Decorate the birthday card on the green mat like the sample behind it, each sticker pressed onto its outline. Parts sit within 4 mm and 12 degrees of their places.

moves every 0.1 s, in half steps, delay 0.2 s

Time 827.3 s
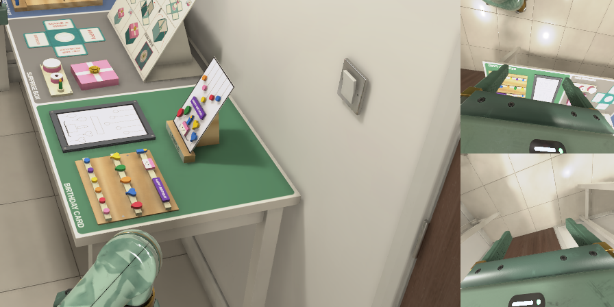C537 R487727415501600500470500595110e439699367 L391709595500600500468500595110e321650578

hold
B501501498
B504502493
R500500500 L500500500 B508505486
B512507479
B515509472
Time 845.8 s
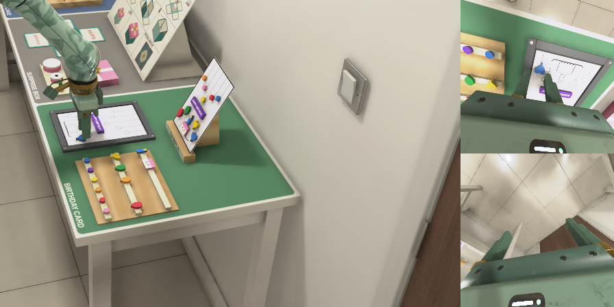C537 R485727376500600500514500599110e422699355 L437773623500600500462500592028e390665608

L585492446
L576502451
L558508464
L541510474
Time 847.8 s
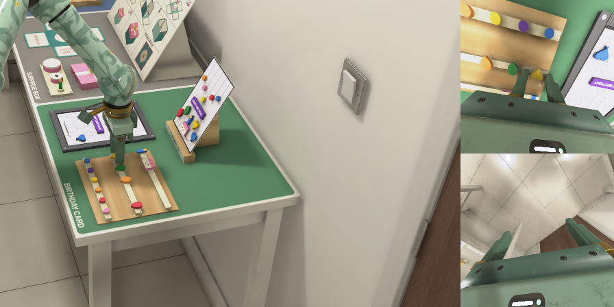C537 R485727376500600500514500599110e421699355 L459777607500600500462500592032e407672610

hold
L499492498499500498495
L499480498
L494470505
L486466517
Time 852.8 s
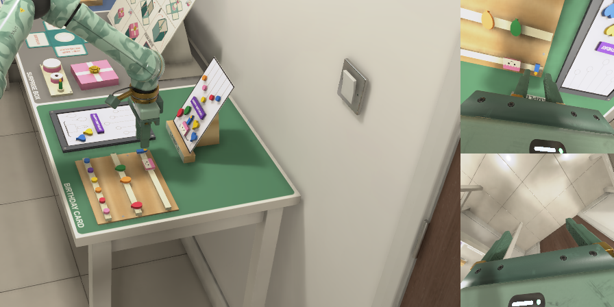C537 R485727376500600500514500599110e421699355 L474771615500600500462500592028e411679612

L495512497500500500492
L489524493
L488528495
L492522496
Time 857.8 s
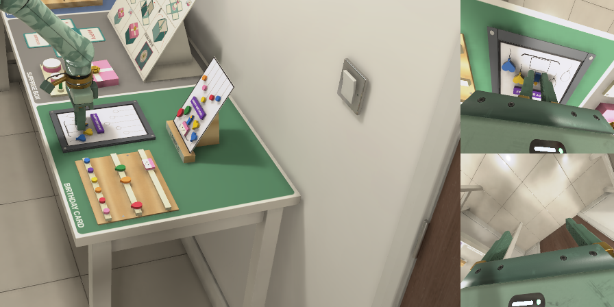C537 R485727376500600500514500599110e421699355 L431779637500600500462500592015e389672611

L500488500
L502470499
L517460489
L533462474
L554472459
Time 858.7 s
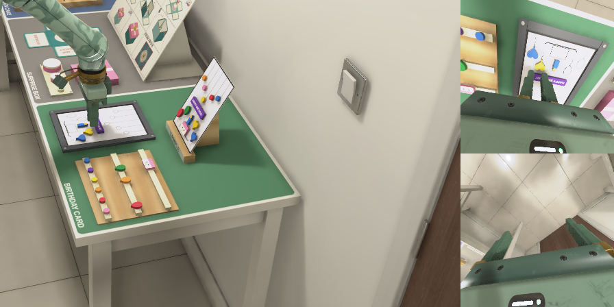C537 R485727376500600499514500599110e421699355 L442770629500600500462500592015e393667609

L582498442
L582500442
L580502443
L573504446
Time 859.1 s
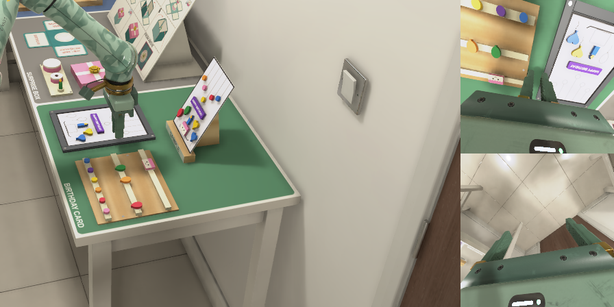C537 R485727376500600499514500599110e421699355 L460769617500600500462500592015e403669609

L565506453
L551506465e534538506
L536506475
L520502486
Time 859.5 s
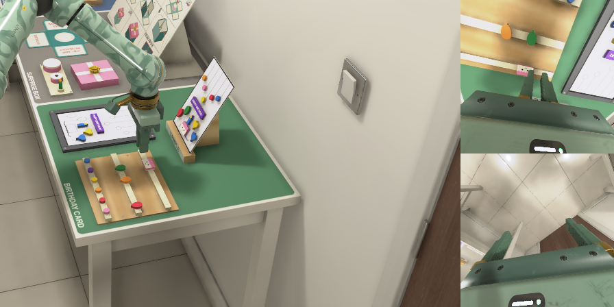C537 R485727376500600499514500599110e421699355 L476770606499600500462499592015e415677611

hold
hold
hold
L497504500500500500532
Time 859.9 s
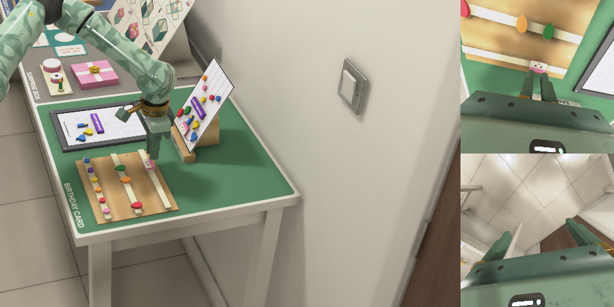C537 R485727376500600500514500599110e421699355 L481771602500600500461500592015e418681611

L496510498
L493514498
L493514498
L492516496
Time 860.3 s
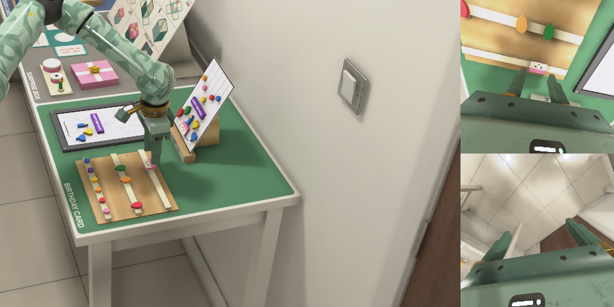C537 R485727376500600500514500599110e421699355 L481772602500600500461500592047e418681611

L492516496
L494514500
L497510500
L500508500
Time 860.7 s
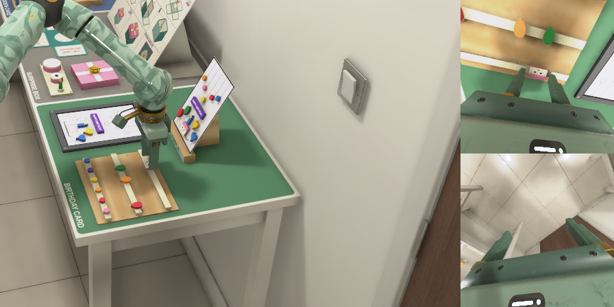C537 R485727376500600500514500599110e421699355 L479775602500600500462500592047e418683611

L500506500
hold
hold
hold
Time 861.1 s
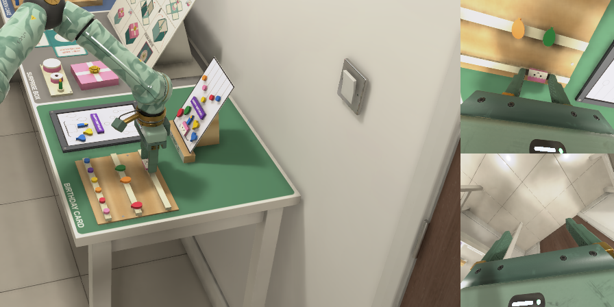C537 R485727376500600500514500599110e421699355 L479777602500600500462500592047e419684612

L498500501499500498484
hold
hold
hold
L500492500
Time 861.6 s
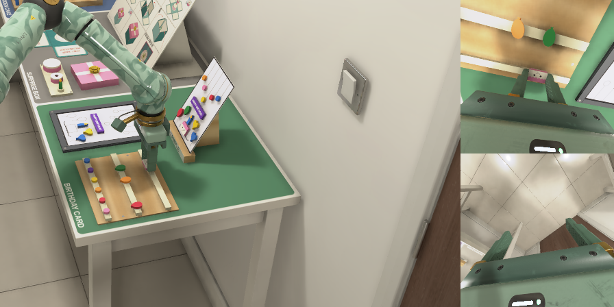C537 R485727376500600500514500599110e421699355 L479777602500600500462500592035e418684612

L500478500500500500495
L490468506
L472466516
L448474531
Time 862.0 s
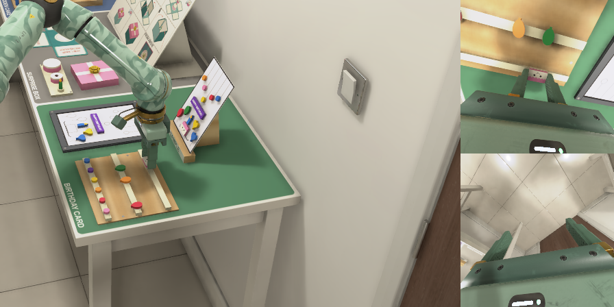C537 R485727376500600500514500599110e421699355 L479775602501600500462500592035e418683612

L428482545501502502500
L416490555
L412496556
L412500556
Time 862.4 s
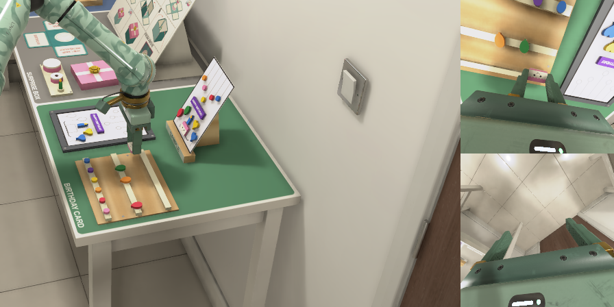C537 R485727376500600500514500599110e421699355 L467770609501600500462500593035e409674611

L412504556
L412508556
L413510558
L417510554
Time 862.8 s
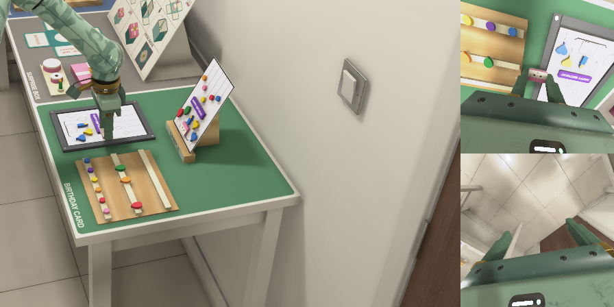C537 R485727376500600500514500599110e421699355 L448770621501600500462501593035e397667609

L425508548
L440508540
L455508530
L470506520
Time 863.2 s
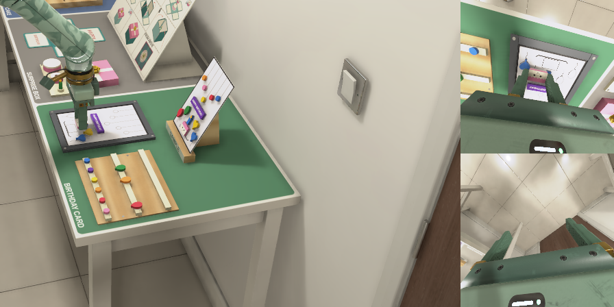C537 R485727376500600500514500599110e421699355 L431772632500600500462501593035e387666608

hold
hold
hold
hold
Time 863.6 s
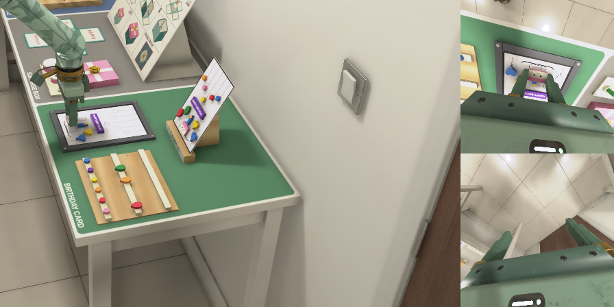C537 R485727376500600500514500599110e421699355 L426774635500600500462500593035e383667608

L499508498
L499518498
L500520500
L498518501
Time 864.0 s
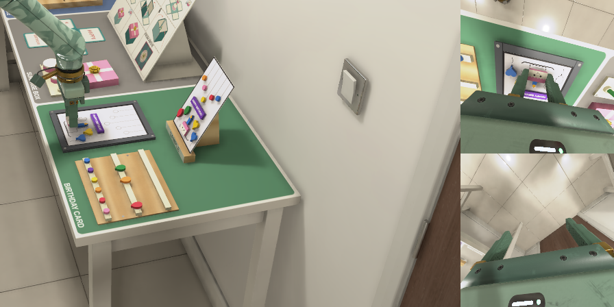C537 R485727376500600500514500599110e421699355 L426775635500600500462500593035e383667608

L497516500
L499514498
L500508500
L500508500
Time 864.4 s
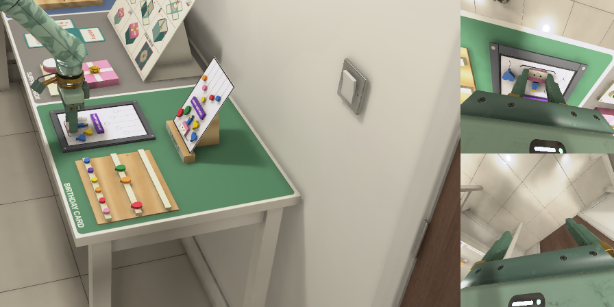C537 R485727376500600500514500599110e421699355 L426779635500600500462500593035e385669609

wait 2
L500510500500498500510
L500510500500498500506
L501506502
hold
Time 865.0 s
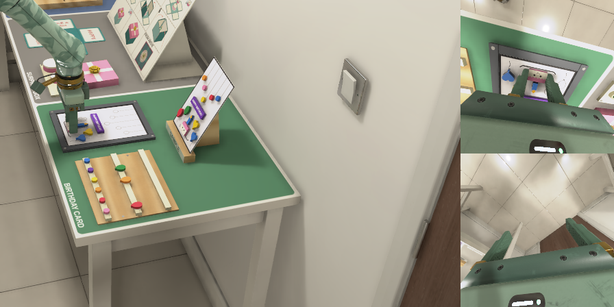C537 R485727376500600500514500599110e421699355 L426779635500600500462500592045e385670610

L500494500
L500478500
L508464491
L519462470
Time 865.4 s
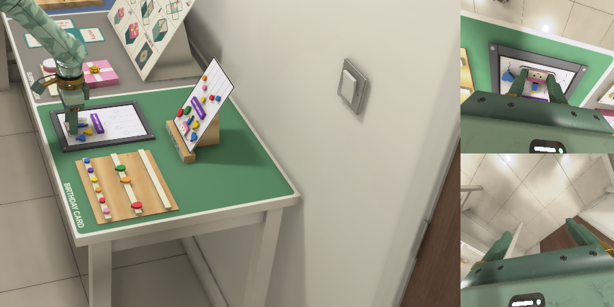C537 R485727376500600500514500599110e421699355 L426779635500600500462500592041e385670610

L537470448
L551478428
L559484418
L561488414
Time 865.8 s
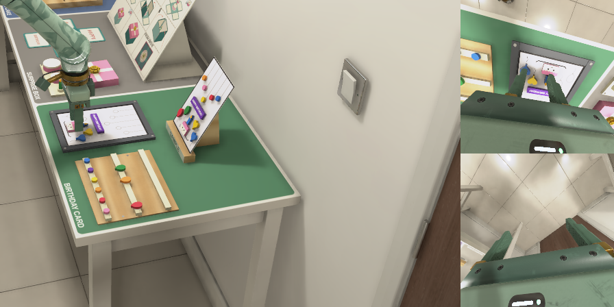C537 R485727376500600500514500599110e421699355 L432772627500600500462500592041e386664607

L561492411
L561494411
L561496411
L560496413
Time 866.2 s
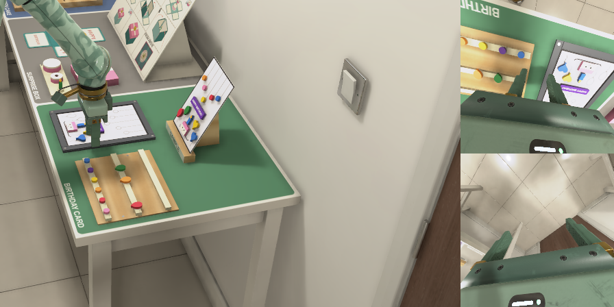C537 R485727376500600499514500599110e421699355 L445769609500600501461499592041e396660605

L563498413
L563500413
L563502413
L563504413
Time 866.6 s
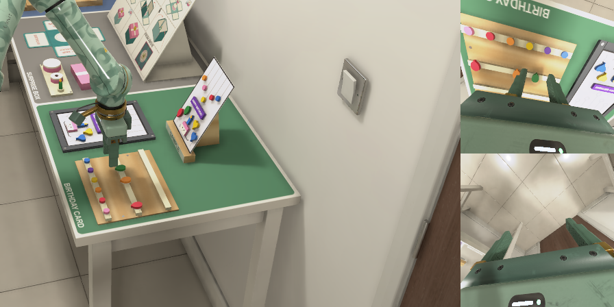C537 R485727376500600499514500599110e421699355 L459769590500600501461499592041e409661604

L559504418
L553506426
L543506440497502500500
L535504455
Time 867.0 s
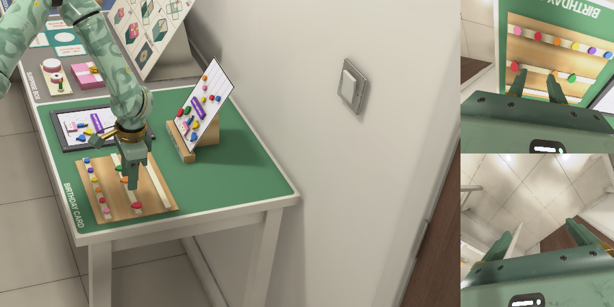C537 R485727376500600499514500599110e421699355 L472770572500600501461499592041e426664599

L524502472
L511500488
hold
hold
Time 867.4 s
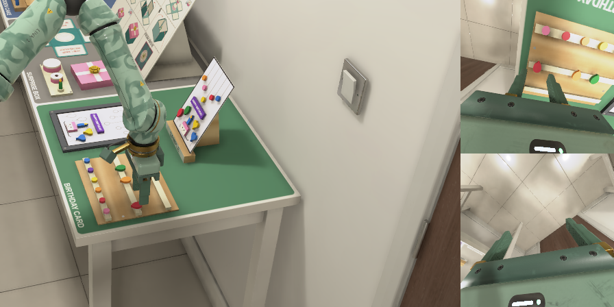C537 R485727376500600500514500599110e421699355 L479771564500600500462499593041e436665593

L498500501
L497506500500500500488
L492518499
L490524498
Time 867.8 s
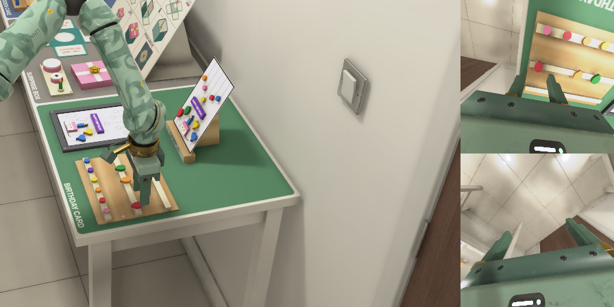C537 R485727376500600500514500599110e421699355 L479771564500600500462500593041e437665593

L490524498499498498500
L493518498
L497512500
L500506500
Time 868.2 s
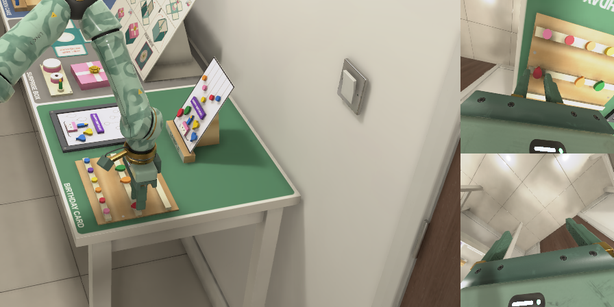C537 R485727376500600500514500599110e421699355 L477776563500600500462500592029e439666593

L500502500
hold
hold
L497498500500500500484
hold
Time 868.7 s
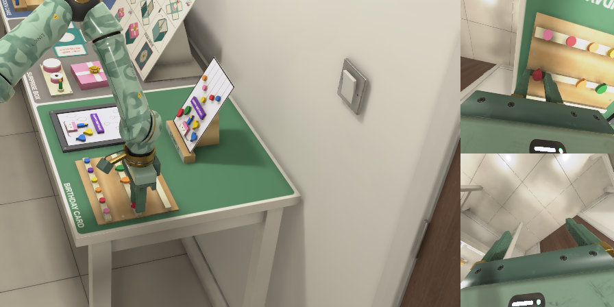C537 R485727376500600500514500599110e421699355 L477777563500600500462500592029e440667593

L500500500
hold
L500492500500500500495
L498478501
L492470512
